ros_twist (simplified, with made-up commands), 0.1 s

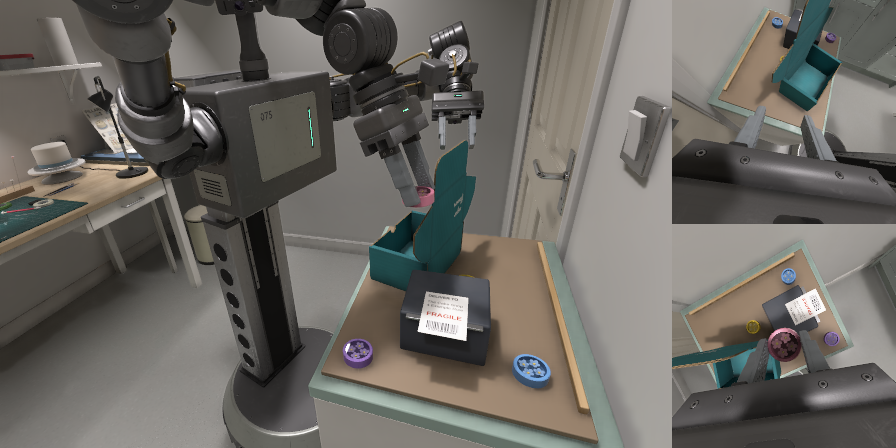R 541 -173 239, 40 2 -92, 4 -100 0, 43. L 469 185 210, 30 -64 -71, -91 -42 0, 50. Base. Camera 736 -605 431, -56 69 -45, 80 59 -8

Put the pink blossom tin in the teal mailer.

right_twist: {linear: {x: -0.160, y: 0.138, z: -0.091}, angular: {x: -0.01, y: 0.15, z: -0.19}}
right_gripper: {position: 0.038}
left_twist: {linear: {x: 0.000, y: 0.000, z: 0.000}, angular: {x: 0.00, y: 0.00, z: 0.00}}
left_gripper: {position: 0.050}
cmd_vel: {linear: {x: 0.000, y: 0.000}, angular: {z: 0.00}}
